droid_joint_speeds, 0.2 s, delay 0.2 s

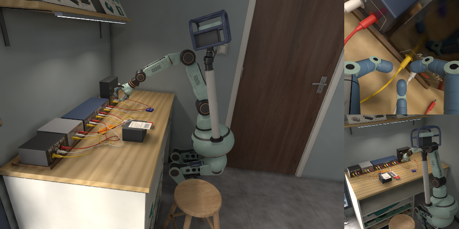R joints -6 5 102 -10 18 84, 623 52 66, 66 3 -75, 27 -94 19, 33, tips 0 -24 132, 21 12 132, -21 12 133. Torso joints 18. Base. Camera 155 1435 569, 4 -92 -39, -99 -7 7

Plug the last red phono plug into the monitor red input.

[0.46, 0.00, -0.04, 0.58, 0.15, -0.88, 0.77, 0.000, 0.000, 0.000, 0.000, 0.000, 0.000, 0.000, 0.000, 0.000, 0.000, 0.000, 0.000, 0.00]
